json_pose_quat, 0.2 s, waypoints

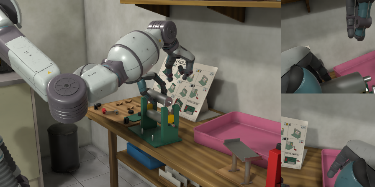R 721 -337 1099, 1 33 -94, 100 -1 1, 27, tips 21 25 153, 22 91 155, 9 54 93. L 679 -238 988, 46 -28 -84, -89 -17 -43, 35, tips 22 -29 153, 30 -85 154, 6 -84 154. Camera 60 -1564 1433, 36 89 -28, 93 -38 -1
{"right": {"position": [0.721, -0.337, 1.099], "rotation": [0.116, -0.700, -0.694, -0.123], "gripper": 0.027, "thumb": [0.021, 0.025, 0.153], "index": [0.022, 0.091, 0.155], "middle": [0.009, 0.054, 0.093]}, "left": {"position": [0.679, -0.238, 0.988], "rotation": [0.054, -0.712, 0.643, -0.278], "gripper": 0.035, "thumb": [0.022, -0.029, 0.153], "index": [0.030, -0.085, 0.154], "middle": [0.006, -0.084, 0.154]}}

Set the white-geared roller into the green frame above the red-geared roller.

{"right": {"position": [0.720, -0.337, 1.099], "middle": [0.009, 0.054, 0.092]}, "left": {"position": [0.677, -0.238, 0.970], "rotation": [0.054, -0.712, 0.643, -0.277], "gripper": 0.020, "thumb": [0.026, -0.062, 0.143], "index": [0.029, -0.063, 0.148], "middle": [0.007, -0.074, 0.150]}}
